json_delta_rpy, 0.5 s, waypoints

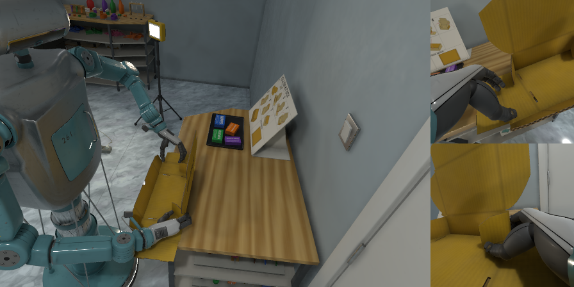R 483 -82 8, 23 83 -51, 94 -4 34, 42, tips 32 22 122, 21 80 125, 5 78 125. L 405 191 35, 3 -42 -91, -100 -6 0, 57, tips 15 -10 125, 21 -82 125, 4 -83 125. Base. Camera 582 -654 818, 1 79 -62, 99 7 9

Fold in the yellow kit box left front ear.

{"right": {"position": {"x": -2.0, "y": 2.1, "z": -15.2}, "rotation": {"roll": -1.7, "pitch": 0.2, "yaw": 0.3}, "grip": 0.50, "thumb": {"thumb_x": -17.0, "thumb_y": -8.2, "thumb_z": 1.8}, "index": {"index_x": 0.3, "index_y": -3.1, "index_z": 0.0}, "middle": {"middle_x": -1.0, "middle_y": -0.8, "middle_z": 0.4}}, "left": {"position": {"x": -36.4, "y": 3.1, "z": -12.9}, "rotation": {"roll": -0.3, "pitch": 0.3, "yaw": 2.5}, "thumb": {"thumb_x": 0.1, "thumb_y": 0.2, "thumb_z": 0.0}, "index": {"index_x": 0.0, "index_y": -1.0, "index_z": 0.0}}, "base": {"forward": -0.1, "left": 0.0, "turn_left": 0.0}}
